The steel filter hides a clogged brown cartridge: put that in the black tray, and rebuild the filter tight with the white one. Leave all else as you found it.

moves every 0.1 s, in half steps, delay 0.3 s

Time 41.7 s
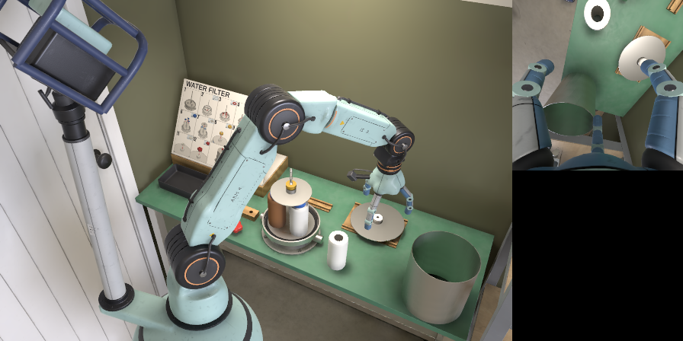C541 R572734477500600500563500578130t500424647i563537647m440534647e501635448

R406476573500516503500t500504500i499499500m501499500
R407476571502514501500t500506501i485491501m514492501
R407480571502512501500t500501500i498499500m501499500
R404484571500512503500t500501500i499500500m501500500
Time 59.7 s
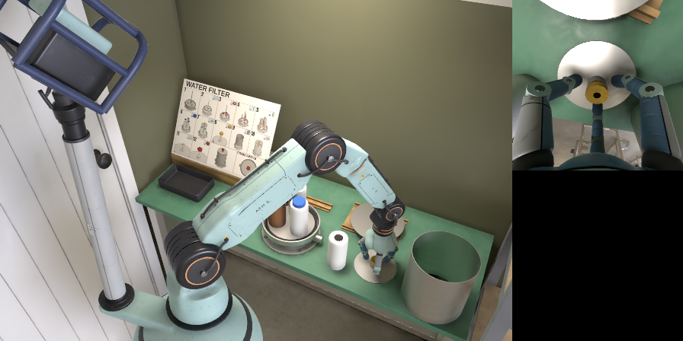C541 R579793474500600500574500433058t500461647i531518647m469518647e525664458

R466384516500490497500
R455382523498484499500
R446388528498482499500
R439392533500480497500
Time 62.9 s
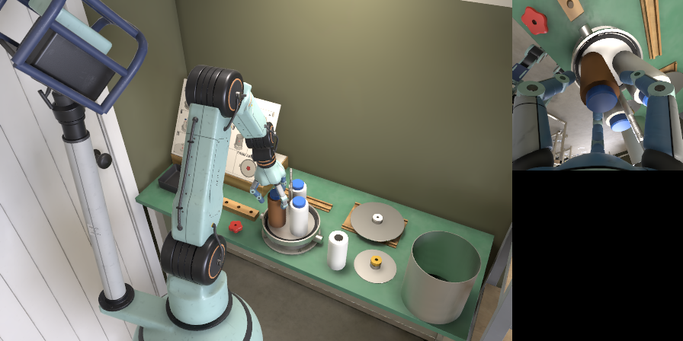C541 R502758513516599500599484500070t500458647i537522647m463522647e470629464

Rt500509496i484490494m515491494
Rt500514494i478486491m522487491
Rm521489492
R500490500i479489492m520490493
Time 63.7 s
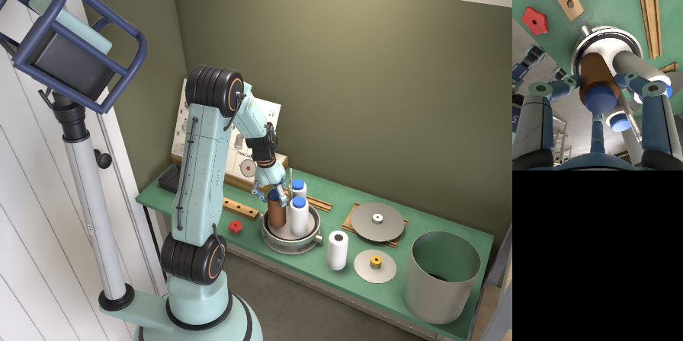C541 R502758513516599499599484500054t500467646i531518647m469517646e470629463

R502414501
R499420502
R496428505
R482448516
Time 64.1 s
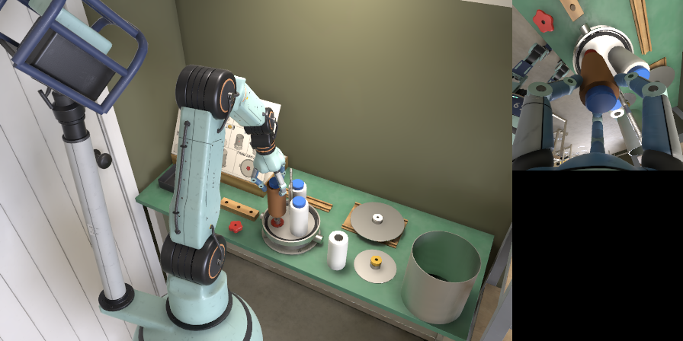C541 R502743513516599500599484500054t500467646i531518647m469517646e466624454

R458474532
R434498552
R418516565
R410528568
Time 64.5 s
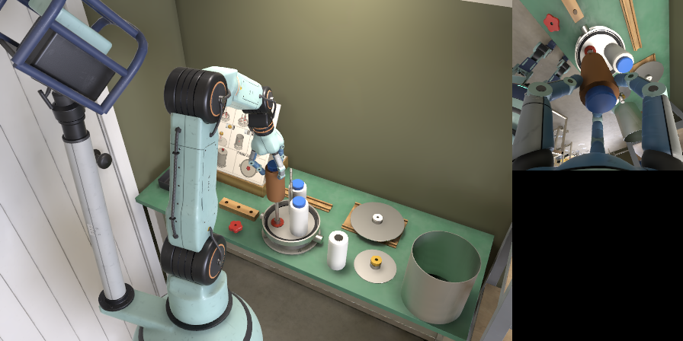C541 R500728514516599500599484499054t500467646i531518647m469517646e463621447

R409536570
R409538570
R410540568
R407542568m521491493
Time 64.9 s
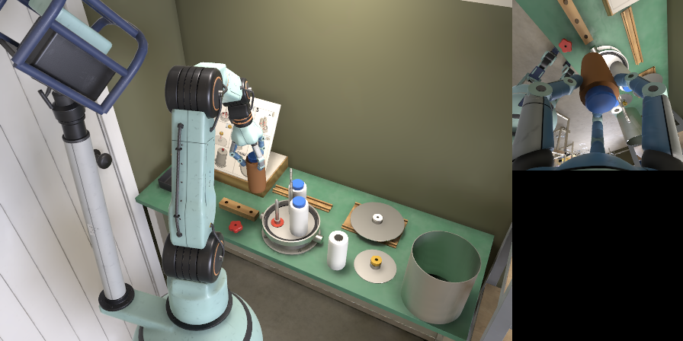C541 R487729526517599499599483499054t500467646i531518647m469517646e461624455

R410544568
R410544568
R410542568
R409542570
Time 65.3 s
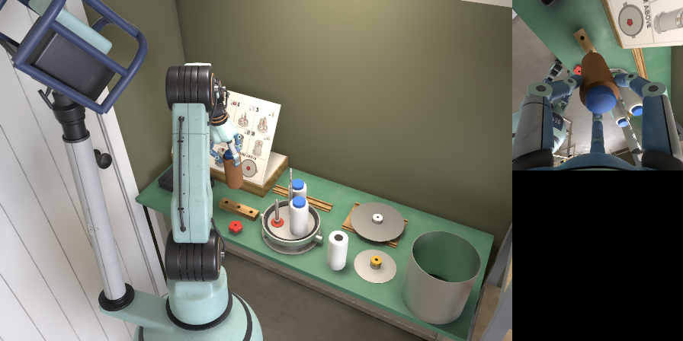C541 R467738541517599499599483499054t500467646i531518647m469517646e456631470

R411542569
R414540566
R419536560
R435528550
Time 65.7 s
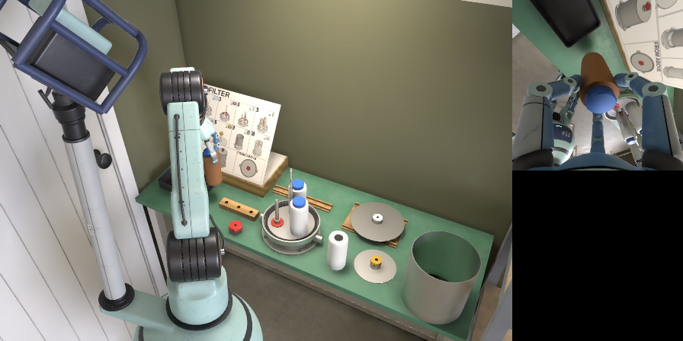C541 R445748558517599499599483499054t500467646i531518647m469518646e447643485

R454520537
R474510522
hold
R497500500502500501500i478490492
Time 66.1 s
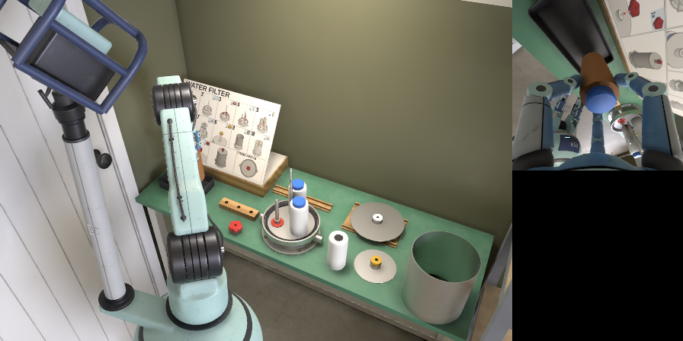C541 R428755571517599499599483499054t500467646i531518647m469518646e438657496

hold
hold
R493514502
R487532503
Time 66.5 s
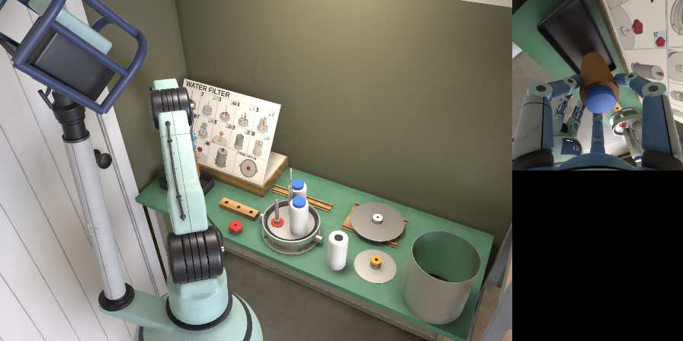C541 R425757574516599500599484499054t500467646i531518647m469518646e436661498

R489544501
R496548499
R500546500
R500536500
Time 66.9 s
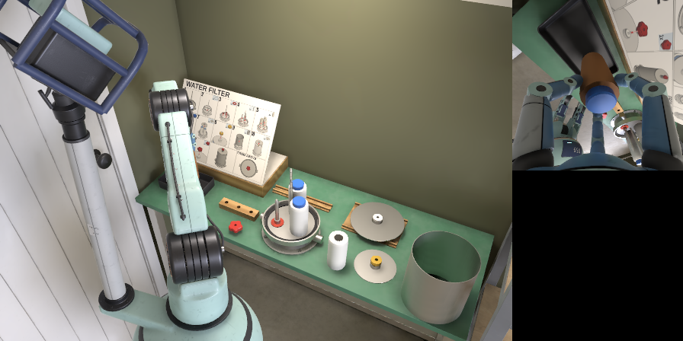C541 R424759574516599500599484499054t500467646i531518647m469518646e435663499

R500522500
hold
hold
hold
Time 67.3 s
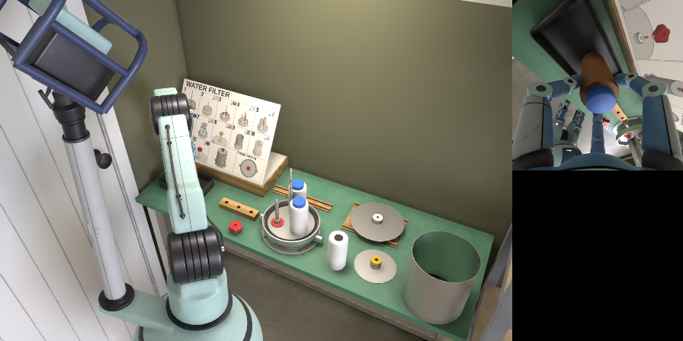C541 R423770574516599500599484499054t500467646i531518647m469518646e434668501

Rt500510497i484492495m516493495
R500500500t500504499i494497499m506498499
R500498500t500499500i501500500m499500500
R500496500500500503500t500497500i502501500m497501500
R503486500500500510500t500495500i504502500m496502500
R504476501502500517500t500492500i505503500m495503500
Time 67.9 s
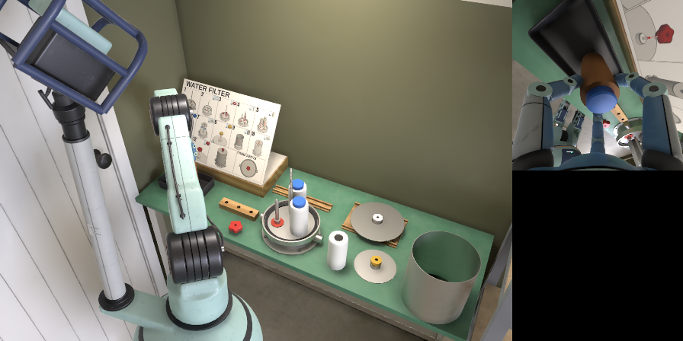C541 R423770574516599500599484499055t500467646i532519647m469519647e434668501

R507472501501500521500t500494500i503502500m497502500
R507476501499500520500i501500500
R503484503500500513500
hold
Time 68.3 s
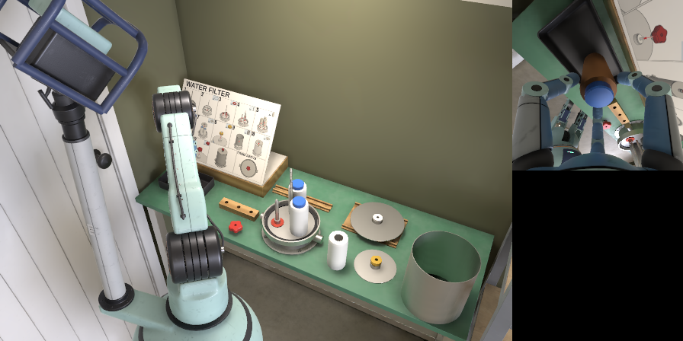C541 R423767574507600500600493499067t500460646i536521647m464521647e437665500

hold
hold
Rt500512500i489494499m510494500
hold
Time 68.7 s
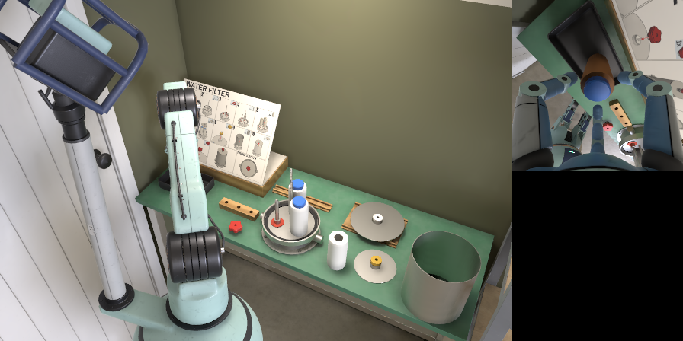C541 R423764574500600500600500499069t500458646i537521647m464521647e440662499

Rt500512500i489494500m510494500
Rt500512500i490494500m510494500
Rt500512500i490494500m510494500
Rt500503500i498499500m503498500
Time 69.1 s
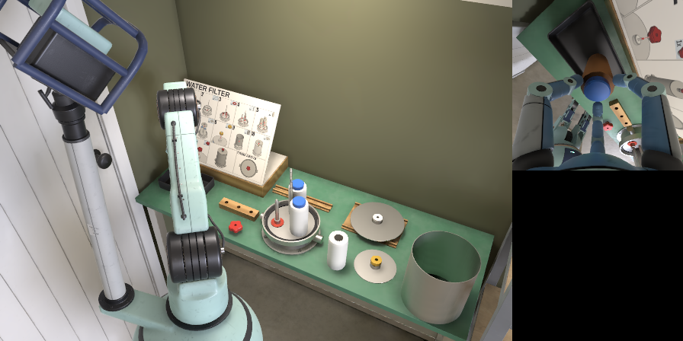C541 R423764574500600500600500499049t500468646i528516646m472517647e440662499

Rt500502498i495497497m505497497
Rt500505496i491495495m509494495
R500500500t500508496i489494495m511493495
Rm510494496
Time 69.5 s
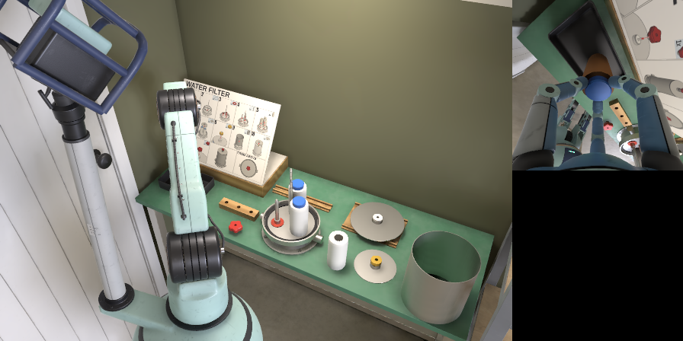C541 R423764574500600500600500499038t500474648i524514648m476514648e440662499

R500488500m510495496
R501470498
R507458485
R522458458
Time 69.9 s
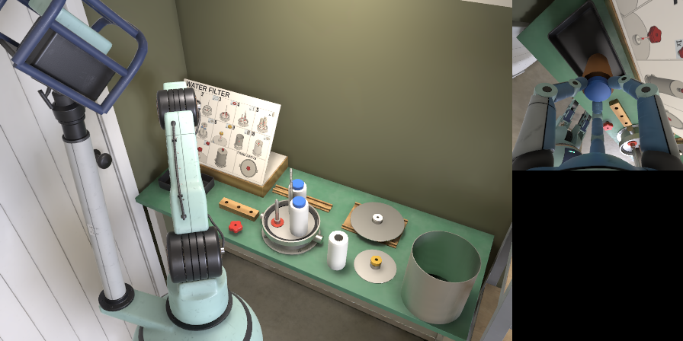C541 R423764574500600500600500499037t500474646i523513646m476513646e440662499

R538460433
R548466410
R556472398
R563476396
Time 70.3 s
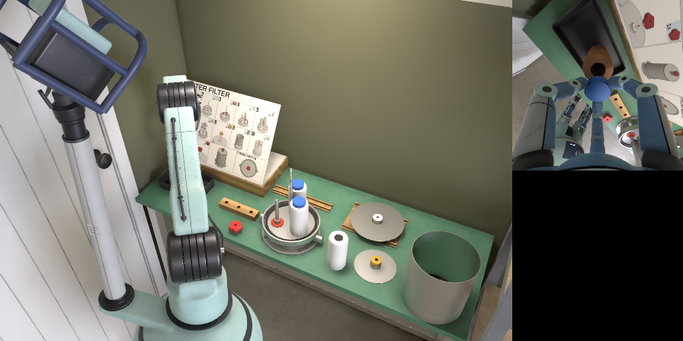C541 R426756568500600501600500499037t500474646i523513646m476513646e442655494

R566480399
R570484400
R573486402
R576486405
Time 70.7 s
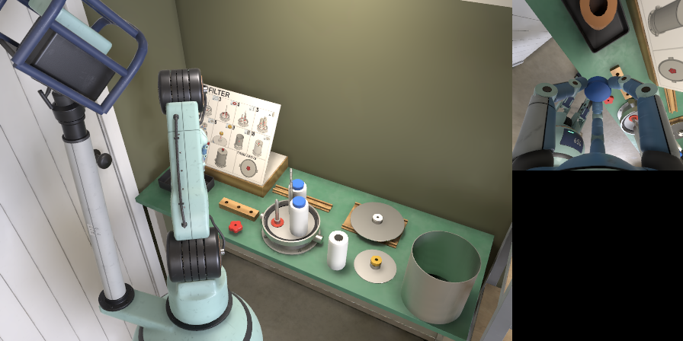C541 R437751549499600501600501499037t500474646i523513646m476513646e449638479

R582486407
R586488412
R591490415
R595490420
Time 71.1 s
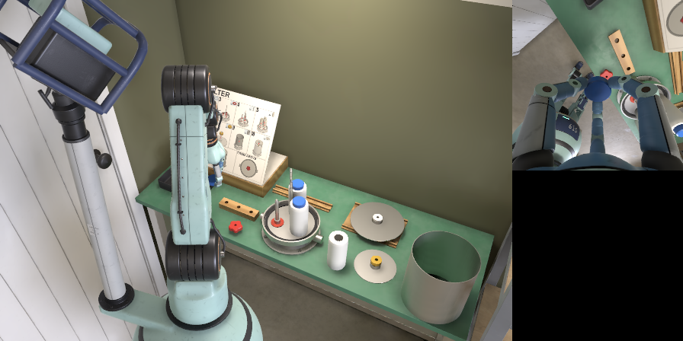C541 R452747527499600501600501499037t500474646i523513646m476513646e456627463

R600492427
R603494432
R606494435497500497500
R609494440
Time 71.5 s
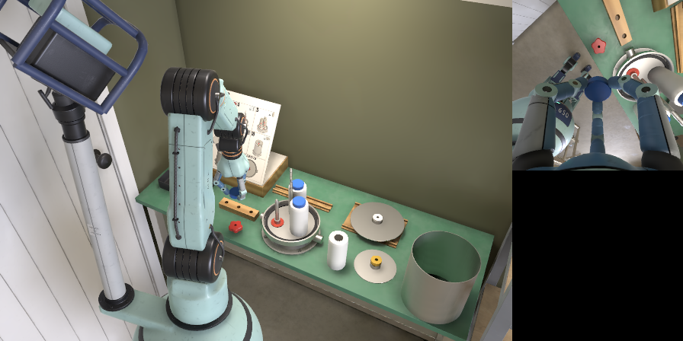C541 R471745509499600501600501499037t500474646i523513646m476513646e460621448

R613496445
R615498452
R618502458
R621504460
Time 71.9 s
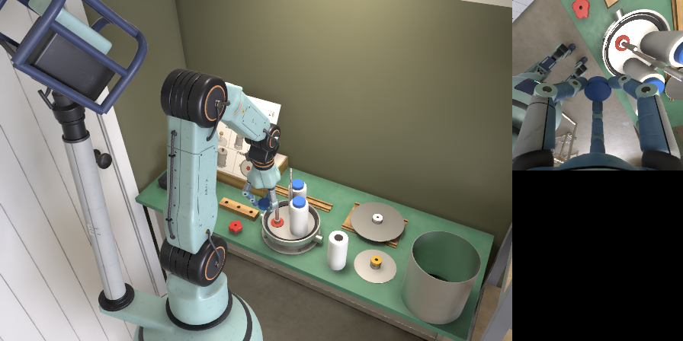C541 R496744493499600500600501499037t500474646i523513646m476513646e463619442

R620504465
R622506469
R617510472
R604516477
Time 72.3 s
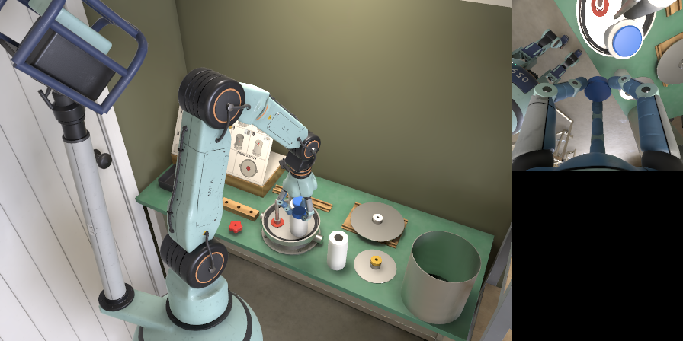C541 R518744484499600500600501499037t500474646i523513646m476513646e471621444

R584520484
R556522489
R531518494500500497500
R514510499
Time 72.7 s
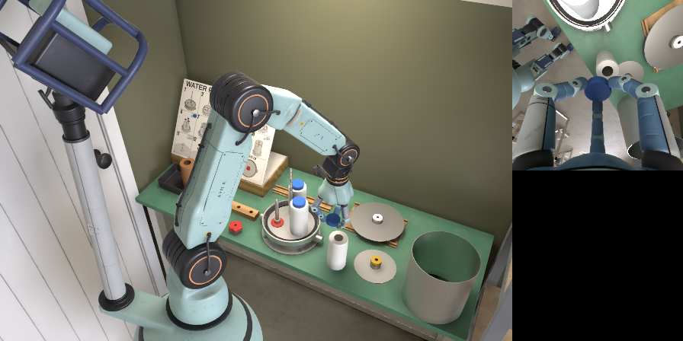C541 R544746477499600500600501499037t500474646i523513646m476513646e485626447

hold
R500500500
hold
R497508503
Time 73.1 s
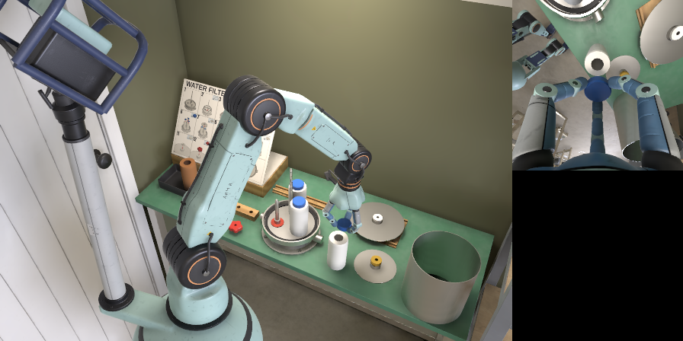C541 R550749476499600500600501499037t500474646i523513646m476513646e491630449

R493524512
R489538517
R490546515
R492546509
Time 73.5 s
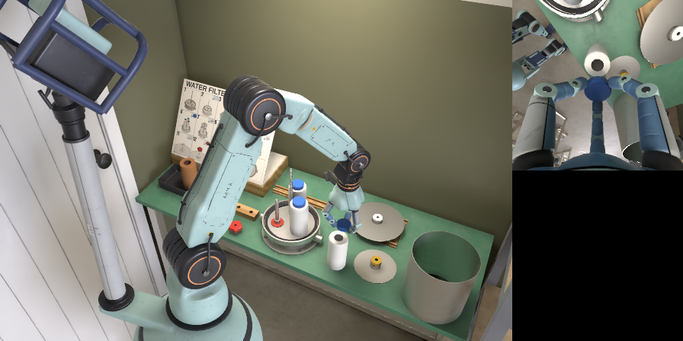C541 R550751476500600500600500499037t500474646i523513646m476513646e491630449

R496540505
R499534502
R499530502
R500520500
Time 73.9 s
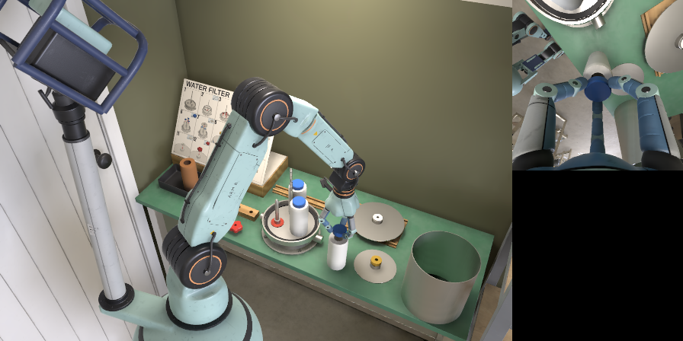C541 R548759479500600500600500499037t500474646i523513646m476513646e495633453

hold
hold
hold
Rt500503499i495497498m506497498
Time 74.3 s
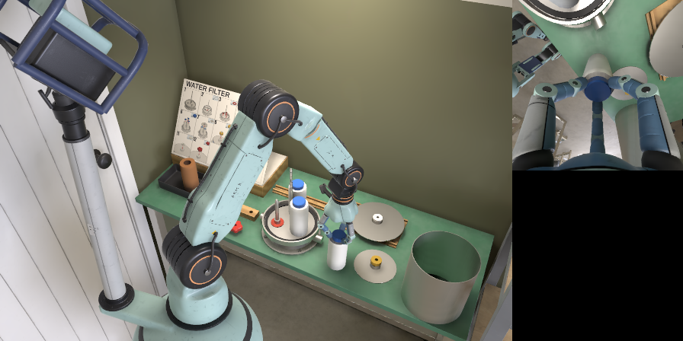C541 R548765479500600500600500499037t500474646i523513646m476513646e498636455

Rt500501500i499500500m501500500
Rt500498500i502501500m498501500
Rt500496500i503502500m496502500
Rt500489500i509505500m491505500
Rt500482500i515509500m486508500
Rt500486500
hold
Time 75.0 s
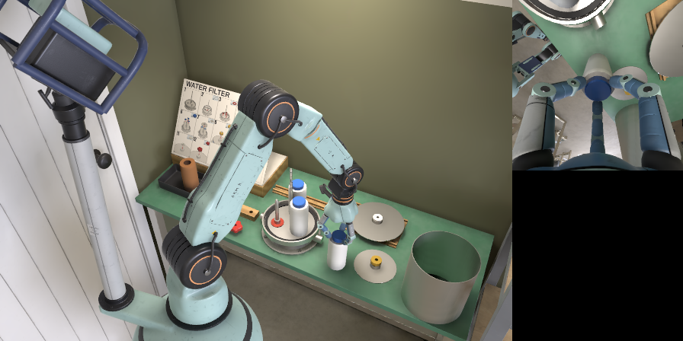C541 R548765479500600500600500499042t500472646i525514647m474515647e498636455

Ri503502500
Rm499501500
hold
hold
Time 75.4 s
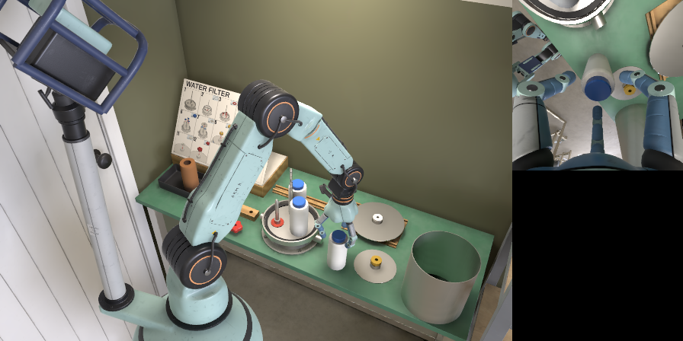C541 R548765479500600500600500499073t500455646i539522647m461522647e498636455

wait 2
R500506500499500494500
R497518500499500486500
R494528498501500480500
R494530498502500478500
R496522499500500484500
hold
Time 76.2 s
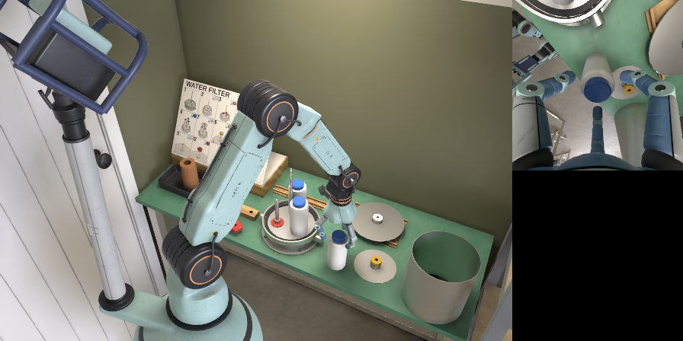C541 R548767479505600499600495499075t500455646i539523647m461523647e498636456

R500500500500500497500
hold
R500500500
hold
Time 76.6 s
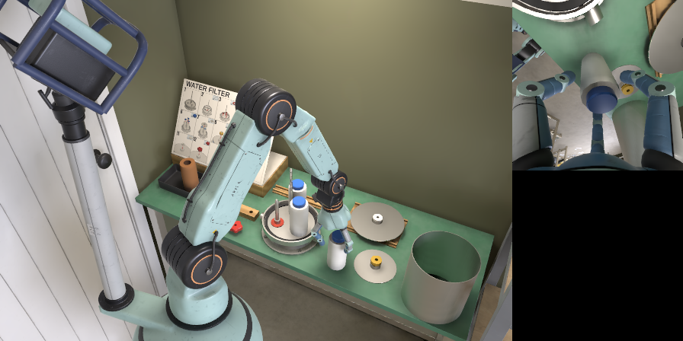C541 R547772479515599500599485499075t500455646i539523647m461523647e497637458

Rt500512500i490494500m510494500
hold
Rt500512500i489494500m511494500
Rt500512500i489494500m511494500
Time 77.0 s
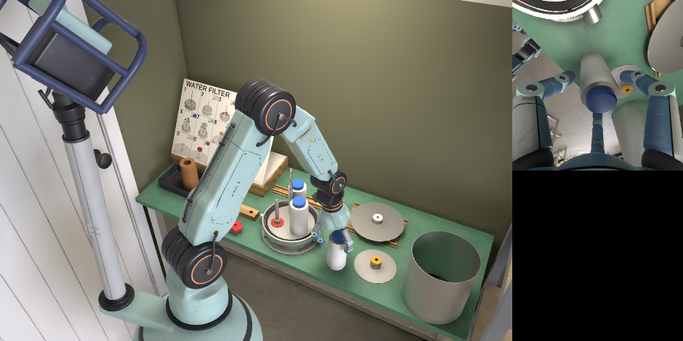C541 R547772479516599500599484499074t500455646i539523647m461523647e497637458

Rt500502500i496498499m504498499
Rt500507497i488493495m512493495
Rt500513494i481489491m519489491
Rt500516494i479488491m521488491
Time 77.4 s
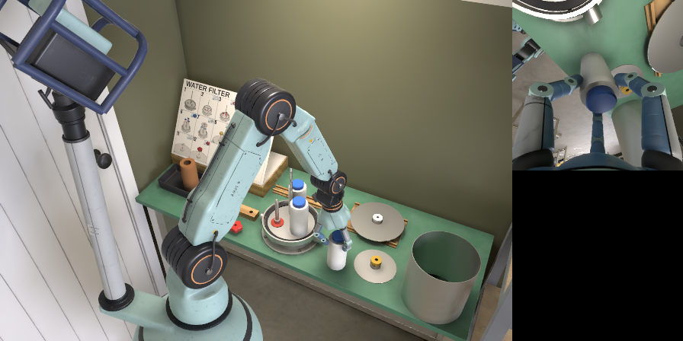C541 R547772479516599500599484499054t500467647i531518648m469518648e497636458

R500490500i480489492m520489492
R500472500t500515495
R490448497
R474426494
